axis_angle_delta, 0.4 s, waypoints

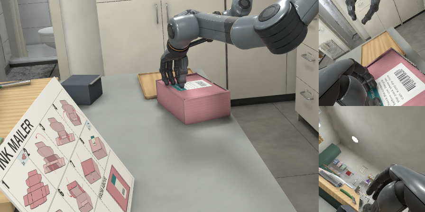R 469 -257 984, 80 21 -57, 55 13 82, 17, tips 17 30 124, 25 64 124, 6 64 124, -14 64 120. L 489 -56 874, -3 -4 -100, -33 94 -3, 23, tips 18 -29 122, 25 -68 124, 6 -70 123, -15 -72 121. Base. Camera 556 1355 1321, 0 -94 -35, -100 3 -7

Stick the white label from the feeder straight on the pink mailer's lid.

right position: 0.1 0.0 0.0; rotation: -0.59 0.81 -0.03 0.1; gripper: 1.8; thumb: 0.0 0.0 0.0; index: 0.0 0.0 0.0; middle: 0.0 0.0 0.0; ring: 0.0 0.0 0.0
left position: 1.5 1.6 -0.6; rotation: 0.66 0.62 0.42 0.6; gripper: 3.1; thumb: -0.1 0.6 0.1; index: 0.0 -0.3 0.0; middle: 0.0 -0.1 0.1; ring: 0.0 0.0 0.0
base: 0.0 0.0 0.0
